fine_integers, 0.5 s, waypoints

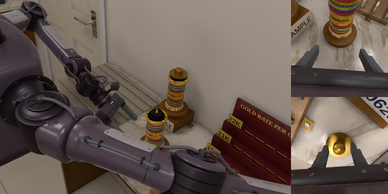R 403 -696 29, 0 0 -100, 65 -76 0, 48. L 415 -55 72, 36 -67 -64, -88 -47 0, 91. Base. Camera -62 -659 797, 54 59 -61, 76 -65 5
40329,-69629,2855,-29463,-10852,-48,4800,41489,-5523,7197,21535,-12962,10031,9122,0,0,0

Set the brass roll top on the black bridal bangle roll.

40260,-69618,1952,-29442,-10835,-20,2145,41472,-5504,7197,21519,-12959,10050,9122,11,-5,1
